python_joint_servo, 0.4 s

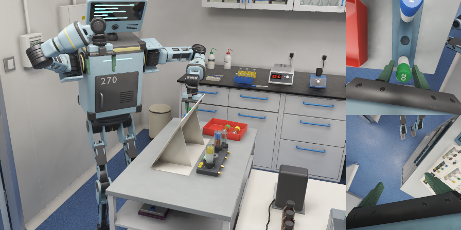R joints 122 38 -73 101 -66 115 -110, 389 -187 431, 0 0 -100, 0 100 0, 110. L joints 83 93 -96 134 -106 73 -12, 255 408 73, -1 0 -100, -82 -58 1, 48. Torso joints 505. Base. Camera 1976 -692 840, -81 46 -36, 49 87 1
right.servo_j([2.127, 0.667, -1.274, 1.755, -1.146, 2.009, -1.913])
right.gripper.move(0.110)
left.servo_j([1.451, 1.626, -1.681, 2.336, -1.846, 1.269, -0.205])
left.gripper.move(0.048)
torso.move(0.505)
base.move(0.000, 0.000, 0.000)

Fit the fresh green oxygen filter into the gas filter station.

left.servo_j([1.435, 1.618, -1.691, 2.328, -1.866, 1.248, -0.200])
